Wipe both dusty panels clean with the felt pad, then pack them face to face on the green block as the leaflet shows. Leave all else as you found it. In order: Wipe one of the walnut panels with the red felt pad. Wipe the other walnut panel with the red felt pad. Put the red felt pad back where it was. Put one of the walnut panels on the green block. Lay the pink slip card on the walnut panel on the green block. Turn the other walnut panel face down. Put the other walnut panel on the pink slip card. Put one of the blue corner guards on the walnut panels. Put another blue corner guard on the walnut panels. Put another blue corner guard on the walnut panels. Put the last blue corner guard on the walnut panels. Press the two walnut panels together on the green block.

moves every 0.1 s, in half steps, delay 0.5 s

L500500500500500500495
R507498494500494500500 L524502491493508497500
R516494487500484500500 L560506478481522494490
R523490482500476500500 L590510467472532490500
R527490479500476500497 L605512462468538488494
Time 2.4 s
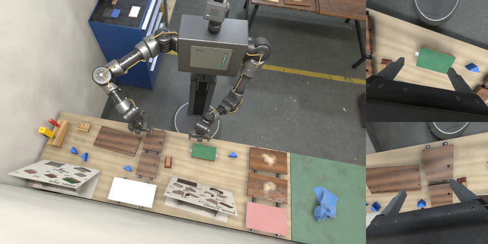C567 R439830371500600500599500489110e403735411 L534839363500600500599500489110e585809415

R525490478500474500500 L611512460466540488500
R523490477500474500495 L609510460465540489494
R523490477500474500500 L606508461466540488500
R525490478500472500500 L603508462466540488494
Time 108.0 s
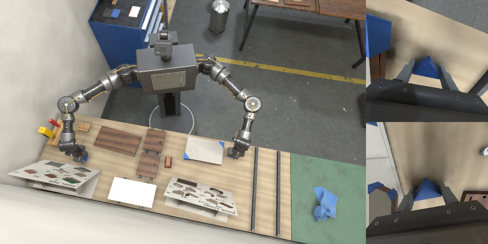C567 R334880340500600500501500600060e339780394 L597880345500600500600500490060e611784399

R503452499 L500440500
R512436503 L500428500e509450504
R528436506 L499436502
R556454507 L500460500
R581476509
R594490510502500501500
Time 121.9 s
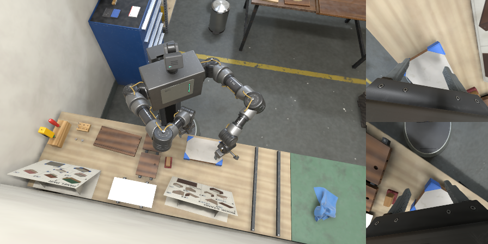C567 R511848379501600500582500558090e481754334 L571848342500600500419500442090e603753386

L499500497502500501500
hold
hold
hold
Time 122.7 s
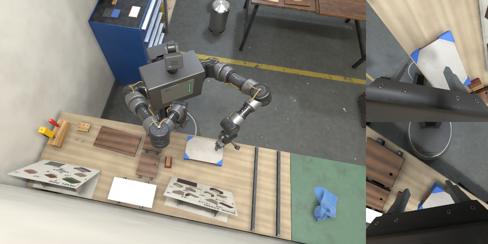C567 R503840384500600500582500557090e478744335 L572840353500600500419500442090e610746394

hold
hold
hold
hold
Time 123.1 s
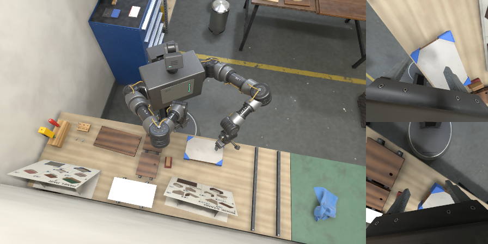C567 R503840384500600500582500557090e478744335 L572840353500600500419500442090e610746394

hold
hold
hold
hold
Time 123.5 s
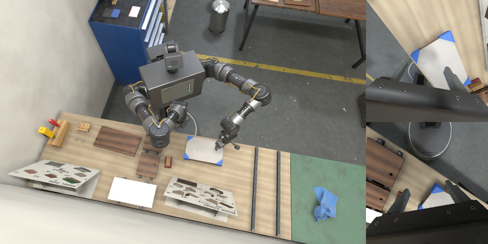C567 R503840384500600500582500557090e478745335 L572840353500600500419500442090e610746394

done
